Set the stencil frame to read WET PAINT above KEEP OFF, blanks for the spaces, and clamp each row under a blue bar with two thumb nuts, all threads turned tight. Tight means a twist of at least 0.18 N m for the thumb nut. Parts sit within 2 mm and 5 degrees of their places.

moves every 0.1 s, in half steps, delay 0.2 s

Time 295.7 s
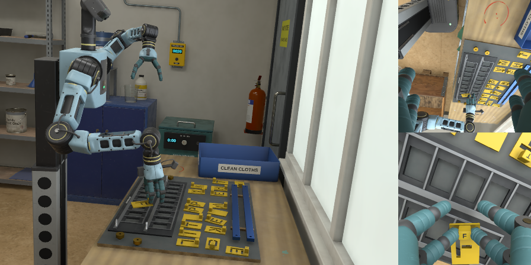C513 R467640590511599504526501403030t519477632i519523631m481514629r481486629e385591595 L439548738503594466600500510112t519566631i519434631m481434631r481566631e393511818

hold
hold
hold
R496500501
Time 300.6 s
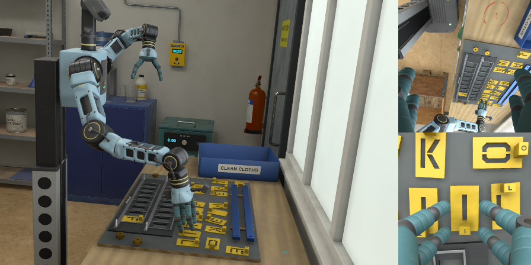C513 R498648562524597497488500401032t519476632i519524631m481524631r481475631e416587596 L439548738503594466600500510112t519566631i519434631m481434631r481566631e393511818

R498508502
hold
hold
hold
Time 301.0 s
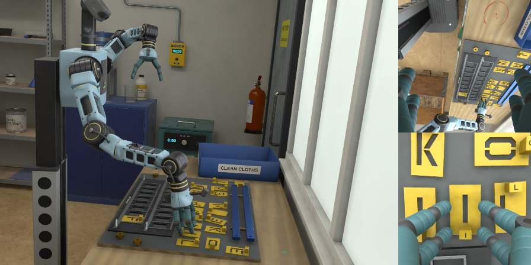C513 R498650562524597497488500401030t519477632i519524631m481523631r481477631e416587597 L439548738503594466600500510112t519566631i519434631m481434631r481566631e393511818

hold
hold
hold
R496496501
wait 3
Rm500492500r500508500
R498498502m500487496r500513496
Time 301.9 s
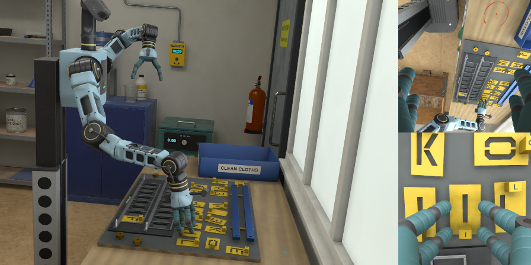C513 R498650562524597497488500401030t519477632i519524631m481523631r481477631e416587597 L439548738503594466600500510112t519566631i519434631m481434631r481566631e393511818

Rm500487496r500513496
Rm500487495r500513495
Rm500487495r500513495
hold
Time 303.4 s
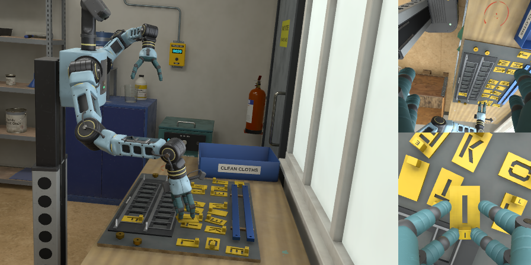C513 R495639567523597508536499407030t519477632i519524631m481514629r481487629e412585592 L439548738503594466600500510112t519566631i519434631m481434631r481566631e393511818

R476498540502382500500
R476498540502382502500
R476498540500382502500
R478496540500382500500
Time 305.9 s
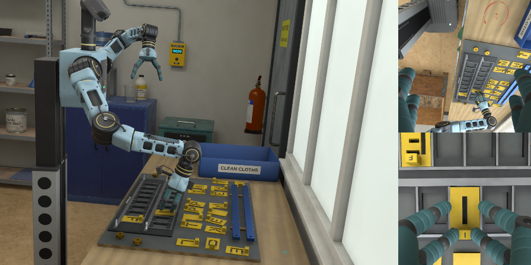C513 R480647594466594504507499600030t519477632i519524631m481514629r481487629e424579594 L439548738503594466600500510112t519566631i519434631m481434631r481566631e393511818

R496504501
hold
hold
hold
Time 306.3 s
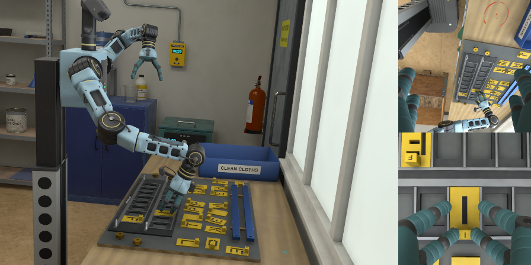C513 R480648594462592504507498600030t519477632i519524631m481514629r481487629e426579596 L439548738503594466600500510112t519566631i519434631m481434631r481566631e393511818

hold
hold
Rm500494498r500506498
R496496501m500501500r500500501
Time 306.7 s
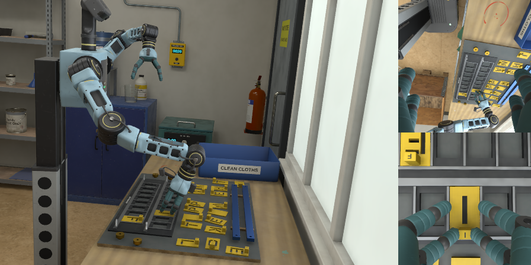C513 R480649594462592504507498600030t519477632i519524631m481514629r481487629e427580596 L439549738503594466600500510112t519566631i519434631m481434631r481566631e393511818

R498496500t500498500i500502500m500502500r500498500
R498492500t500495500i500505500m500504500r500496500
R501476504500502500500t500493500i500507500m500511501r500489500
R507458513500504500500t500496500i500504500m500511501r500488501
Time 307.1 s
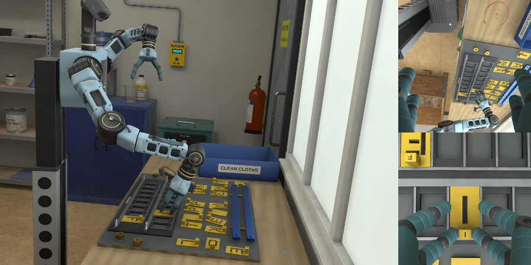C513 R480648594462592504507498600032t519476632i519524631m481516629r481485630e426579596 L439548738503594466600500510112t519566631i519434631m481434631r481566631e393511818

R521458532498510500500m500509501
R536470554498514498500m500505501r500494501
R550486573498520498500m500503501
R557496584498522498500
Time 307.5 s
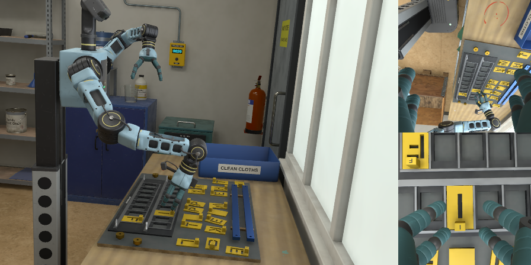C513 R482643597462592505510499600042t519471632i519529631m481526630r481474630e427579596 L439548738503594466600500510112t519566631i519434631m481434631r481566631e393511818

R551508575498520500500
R537516558498516498500
R522516534
hold
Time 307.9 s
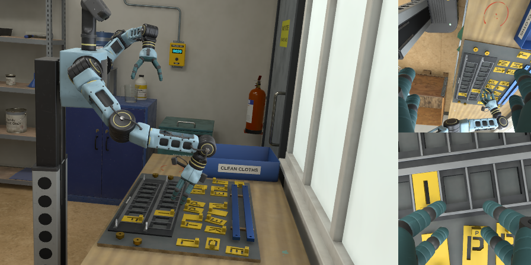C513 R491643609463593508521500598042t519471632i519529631m481528631r481471631e434579604 L439549739503594466600500510112t519566631i519434631m481434631r481566631e393511818

hold
hold
hold
hold
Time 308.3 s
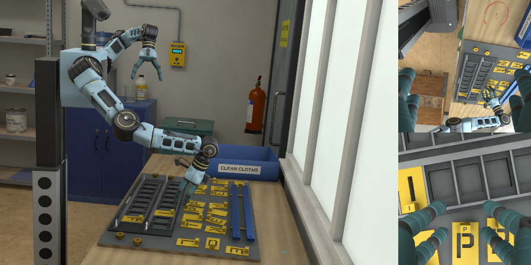C513 R493645612464593509524500597042t519471632i519529631m481528631r481471631e437579608 L439548738503594466600500510112t519566631i519434631m481434631r481566631e393511818

R496510501t500506499i500495500m500495500r500505500
R496522501502502502500
R496528501t500505500i500495500
R498526500t500504499i500493498m500493498r500506499
Rt500500501i500499500m500499500r500501500
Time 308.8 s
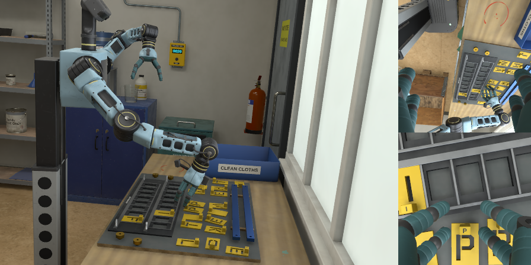C513 R493647612464593509524500597033t519476631i519525631m481525631r481475631e437579608 L439549738503594466600500510112t519566631i519434631m481434631r481566631e393511818

Rt500499500
Ri500501501
hold
hold
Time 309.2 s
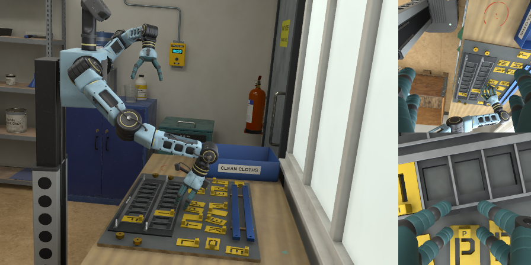C513 R493650612463593510525499597030t519477631i519523631m481523631r481477631e439579610 L439549738503594466600500510112t519566631i519434631m481434631r481566631e393511818

Rm500493500r500507500
Rm500487496r500513496
Rm500487496r500513496
Rm500487495r500513495
Rm500487495r500512495
Rr500513495
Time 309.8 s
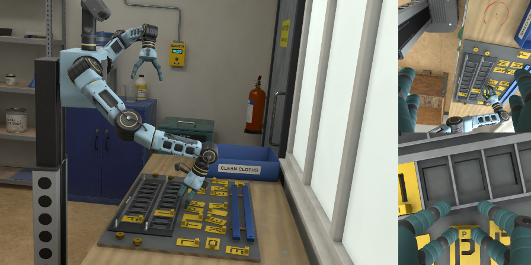C513 R493650612463593510525499597030t519476631i519523631m481514629r481485629e439579610 L439549738503594466600500510112t519566631i519434631m481434631r481566631e393511818

hold
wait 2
R496470501500514500500
R496442501500534500500
R494434501500564500500
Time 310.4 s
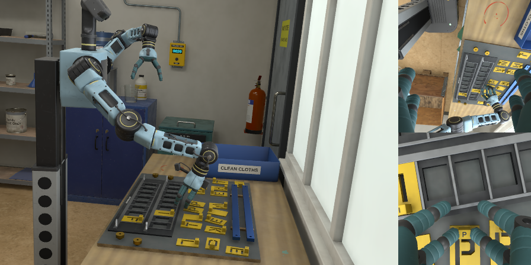C513 R493650612463593510525499597030t519476631i519523631m481514629r481486629e439579610 L439549738503594466600500510112t519566631i519434631m481434631r481566631e393511818

R492442502500590500500
R490464502500608500500
R490480502500616500500
R490492502500620500500
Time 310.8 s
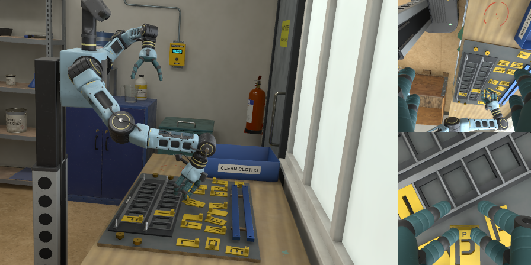C513 R493640613470593522557500582030t519476631i519523631m481514629r481486629e434580605 L439549738503594466600500510112t519566631i519434631m481434631r481566631e393511818

R491496504502622500500
R489498506502622500500
R489498506502622500500
R489498506502622500500
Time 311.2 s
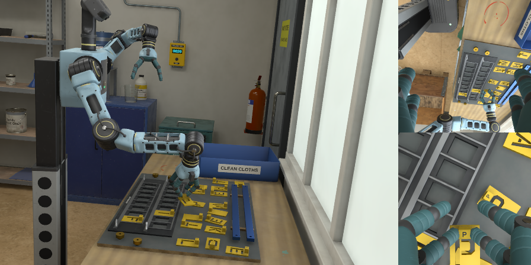C513 R492639614490593536596499529030t519476631i519523631m481514629r481486629e423586600 L439548738503594466600500510112t519566631i519434631m481434631r481566631e393511818

R489498506502622500500
R490498508502622500500
R490498508502622500500
R492498510502622500500
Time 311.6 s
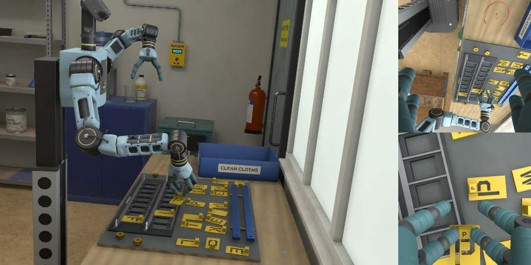C513 R491639615515593534593499462030t519476631i519523631m481514629r481486629e408593601 L439548738503594466600500510112t519566631i519434631m481434631r481566631e393511818

R492498510500620500500
R492502510500620500500
R492510510500616500500
R494526510500598498500e482526569
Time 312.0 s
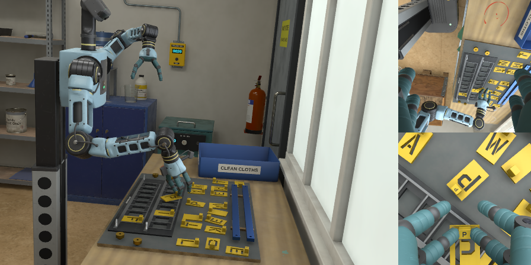C513 R490639616533593518549500413030t519476631i519523631m481514629r481486629e398600609 L439548738503594466600500510112t519566631i519434631m481434631r481566631e393511818

R496542509500574498500e487520556
R497538507500544500500
hold
hold
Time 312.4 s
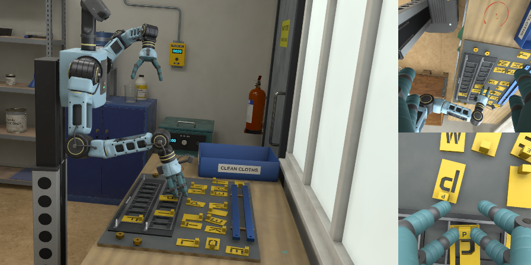C513 R490643617538592499498500400030t519476631i519523631m481514629r481486629e394605620 L439549739503594466600500510112t519566631i519434631m481434631r481566631e393511818

hold
hold
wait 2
R498500498
R499502496
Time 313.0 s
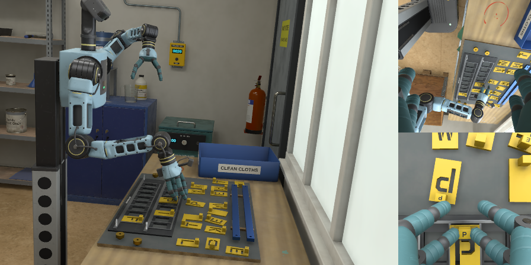C513 R490645617538593497493500400030t519476631i519523631m481514629r481486629e393606622 L439549739503594466600500510112t519566631i519434631m481434631r481566631e393511818

hold
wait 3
R498502500498502502500
R498506502497502503500
R498510502
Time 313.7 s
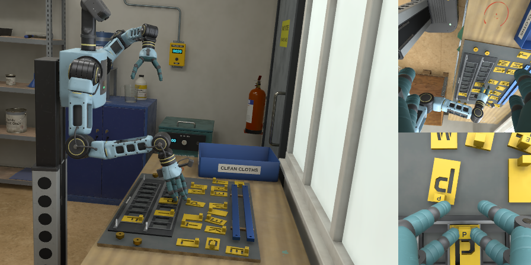C513 R490646616538593497493500400030t519476631i519523631m481514629r481486629e393606622 L439549739503594466600500510112t519566631i519434631m481434631r481566631e393511818

R497512503498500502500
R498512500
R498512500
hold
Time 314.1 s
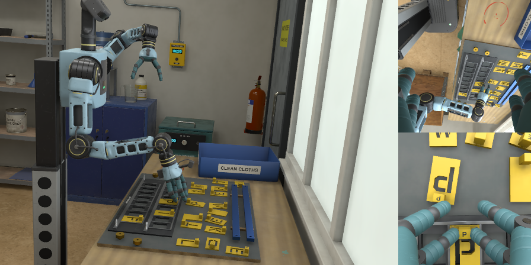C513 R490647617536593496492498400030t519476631i519523631m481514629r481486629e394606623 L439549739503594466600500510112t519566631i519434631m481434631r481566631e393511818

hold
hold
hold
R498498498m500494498r500506498
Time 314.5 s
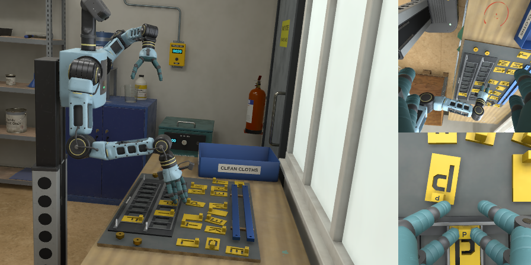C513 R490649617536593496492498400030t519476631i519523631m481514629r481486629e394606623 L439549739503594466600500510112t519566631i519434631m481434631r481566631e393511818

Rm500499500r500499500
R498496498t500498500i500502500m500502500r500498500
R502492498t500495500i500505500m500504500r500496500
R517472494500504502500t500494500i500506500m500512501r500490501
R540454487501508504500t500497500m500512501r500489501
R577454477502516508500r500491501
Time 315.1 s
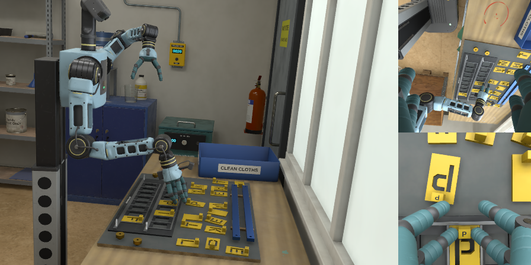C513 R490648617536593496492498400034t519474631i519525631m481516629r481484629e394606623 L439549739503594466600500510112t519566631i519434631m481434631r481566631e393511818

R610466468503522512500m500505501r500494501
R635480461505526513500
R639492460505526513500
R617508465504522509500m500501500
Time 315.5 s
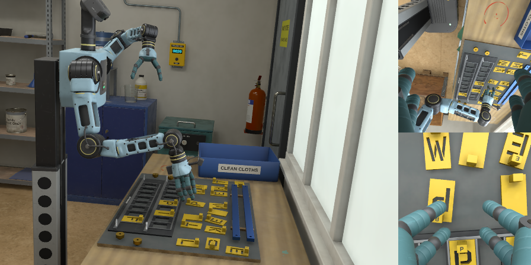C513 R500642614532595494485499401042t519471631i519529631m481527631r481473630e408604623 L439548739503594466600500510112t519566631i519434631m481434631r481566631e393511818

R586522473504516507500
R548522484501510504500
hold
hold
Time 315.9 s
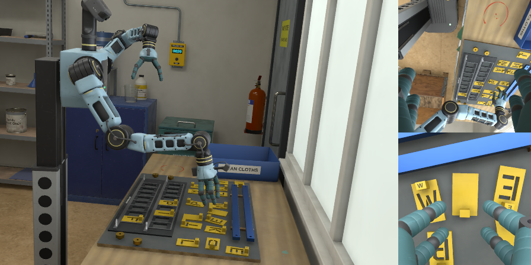C513 R520643608524597493472500404042t519471631i519529631m481528631r481472631e431593624 L440549739503594466600500510112t519566631i519434631m481434631r481566631e393511818

hold
R500500500
hold
hold
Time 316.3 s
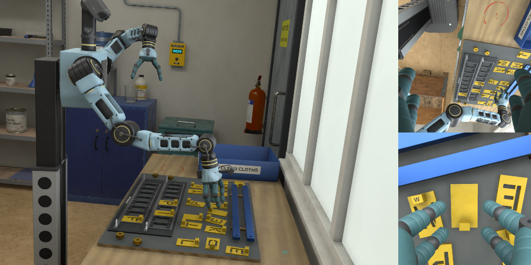C513 R523645607523597493470500404042t519471631i519529631m481529631r481472631e435590624 L439548739503594466600500510112t519566631i519434631m481434631r481566631e393511818

hold
R498510500t500505500i500494499m500495500r500504500
R498522500
R498528500t500505500i500495500m500495500r500504500
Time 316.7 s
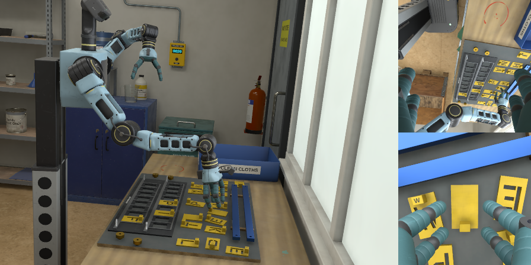C513 R523645607523597493471500404041t519471631i519529631m481529631r481472631e435590624 L439549739503594466600500510112t519566631i519434631m481434631r481566631e393511818

R500526500502500498500t500504499i500492499m500492499r500507499
R498516500t500501500i500499500m500499500r500502500
R498508500
hold
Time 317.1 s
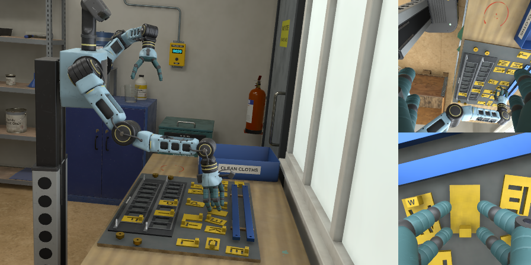C513 R523650607523597493470500404027t519478630i519521631m481521631r481478630e435590625 L439549739503594466600500510112t519566631i519434631m481434631r481566631e393511818

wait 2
Rm500492500r500507500
Rm500487496r500513496
Rm500487496r500513496
Rm500487495r500513495
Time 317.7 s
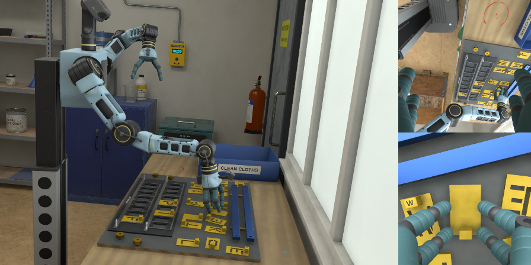C513 R523650607524597493470501404030t519477631i519523631m481522631r481479631e435590625 L439549739503594466600500510112t519566631i519434631m481434631r481566631e393511818

Rm500487494r500513494
hold
Rm500488495
Rr500512495
hold
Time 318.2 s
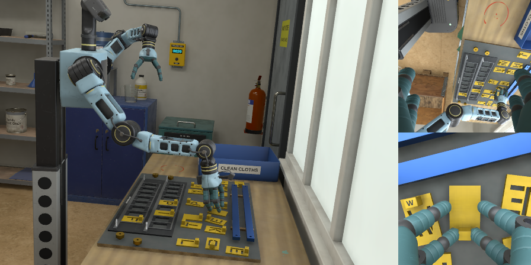C513 R523650607524597493470501404030t519477631i519523631m481514629r481487628e435590625 L439549739503594466600500510112t519566631i519434631m481434631r481566631e393511818

hold
R488468501500486500500
R476440501500468500500
R455430501500442500500
R437440503500418500500e445524453
R426462506500400500500
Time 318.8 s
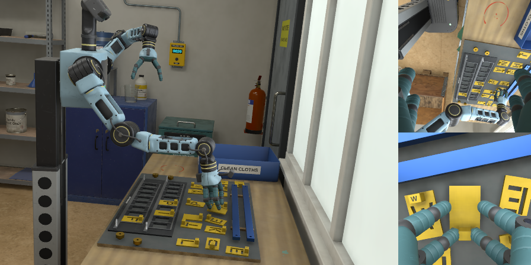C513 R522647607524597495476500403030t519477631i519523631m481514629r481487629e433591624 L439549739503594466600500510112t519566631i519434631m481434631r481566631e393511818

R422480507500390502500
R422492507500388502500
R422498507500386502500
R422500507500386502500
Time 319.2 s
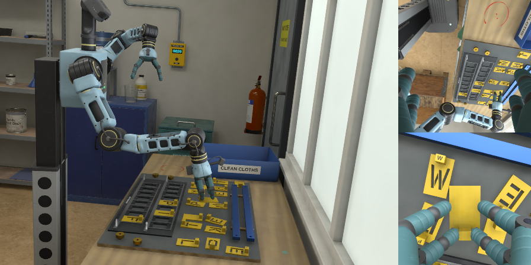C513 R512639608524597506525499403030t519477631i519523631m481514629r481487629e423595616 L439548738503594466600500510112t519566631i519434631m481434631r481566631e393511818

R420500507502386502500
R420498507502386502500
R420498507502386502500
R422500507500386502500
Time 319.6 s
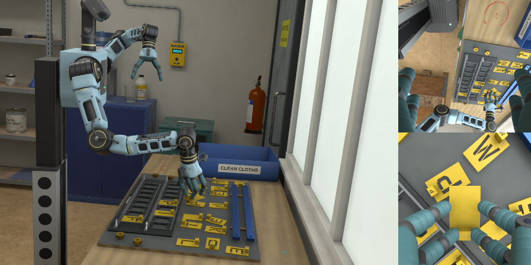C513 R500639609516597518577499436030t519477631i519523631m481514629r481487629e415595608 L439549738503594466600500510112t519566631i519434631m481434631r481566631e393511818

R422500509500388502500
R422500509500388502500
R422500509502388502500
R420500509502386502500
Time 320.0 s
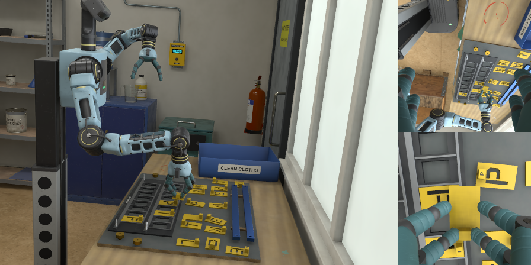C513 R487639610502597523600499494030t519477631i519523631m481514629r481487629e410593600 L439548738503594466600500510112t519566631i519434631m481434631r481566631e393511818

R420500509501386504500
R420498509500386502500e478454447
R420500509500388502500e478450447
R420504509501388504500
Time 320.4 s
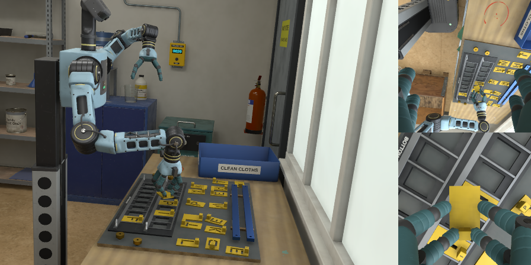C513 R475639612488597520585500553030t519477631i519523631m481514629r481487629e405589594 L439548738503594466600500510112t519566631i519434631m481434631r481566631e393511818

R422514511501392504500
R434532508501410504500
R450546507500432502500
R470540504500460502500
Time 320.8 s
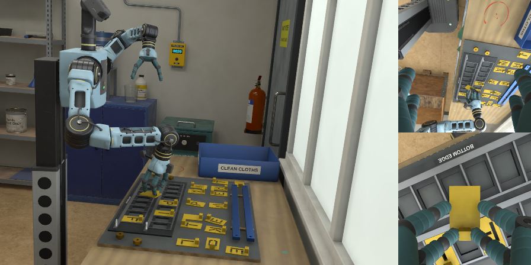C513 R462640613478597508538501593030t519477631i519523631m481514629r481487629e401581586 L439548738503594466600500510112t519566631i519434631m481434631r481566631e393511818

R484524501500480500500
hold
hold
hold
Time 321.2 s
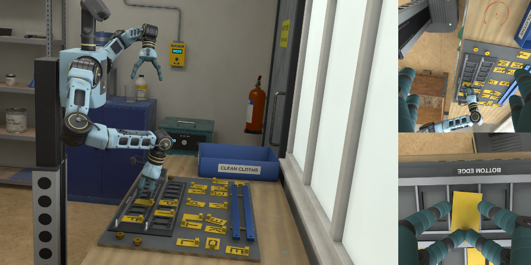C513 R456646613476597501508501600030t519477631i519523631m481506626r481494626e400580585 L439548738503594466600500510112t519566631i519434631m481434631r481566631e393511818

hold
R498498500t500494500i500506500m500523505r500477505
R498496500
hold
R498492500m500509501
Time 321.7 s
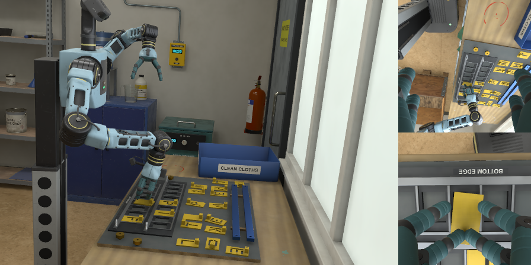C513 R456646613476597501508501600032t519476631i519524631m481510627r481491627e399580584 L439548738503594466600500510112t519566631i519434631m481434631r481566631e393511818

R504476499500506500500
R510458500500512500500
R514458499502518500500
R514470499502518500500
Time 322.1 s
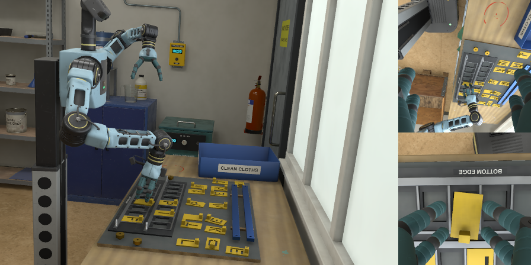C513 R456645613476597501508501600041t519471631i519529631m481529631r481472631e399579584 L439549738503594466600500510112t519566631i519434631m481434631r481566631e393511818

R510484500
R504494501500508500500
hold
hold
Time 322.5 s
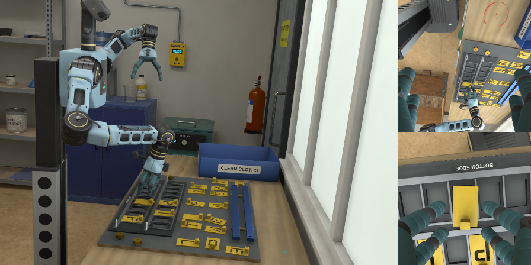C513 R459639613476597504517500599041t519471631i519529631m481529631r481471631e400579584 L439549738503594466600500510112t519566631i519434631m481434631r481566631e393511818

hold
R498514498
R500526498
R498524498
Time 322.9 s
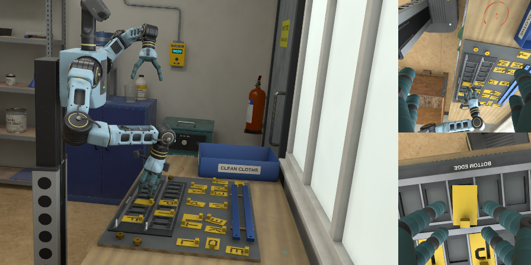C513 R459639613476597504519500598041t519471631i519529631m481529631r481471631e401579584 L439548738503594466600500510112t519566631i519434631m481434631r481566631e393511818

R498514500
hold
hold
hold
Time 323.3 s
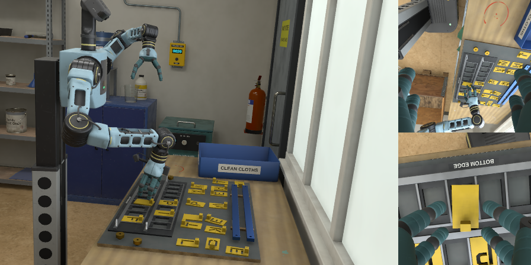C513 R459643613476597505519500598041t519471631i519529631m481529631r481471631e401580585 L439548738503594466600500510112t519566631i519434631m481434631r481566631e393511818

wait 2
R500510500t500505500i500496500m500495500r500504500
R498522500502498500500
R498528500t500505500i500495500m500495500r500504500
R498526500m500496500r500503500
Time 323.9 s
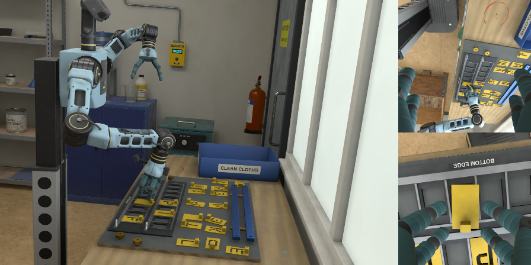C513 R459644613476597504519500598037t519473631i519527631m481527631r481473631e401580585 L439548738503594466600500510112t519566631i519434631m481434631r481566631e393511818

R498516500500500500500t500507498i500489497m500489497r500511497
Rt500502500i500497500m500497500r500503500
R498502500t500499501i500501501m500502501r500499501
Rt500497501
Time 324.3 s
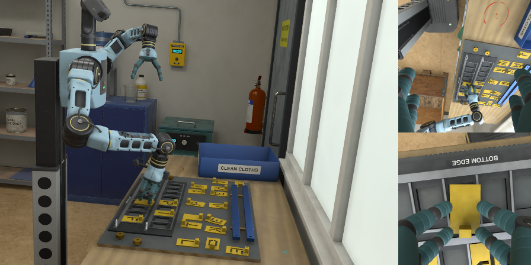C513 R459648613476597505518499598024t519480630i519520630m481519630r481480630e401581586 L439548738503594466600500510112t519566631i519434631m481434631r481566631e393511818

hold
hold
Rm500491500r500508500
Rm500487496r500513496
Rm500487496r500513496
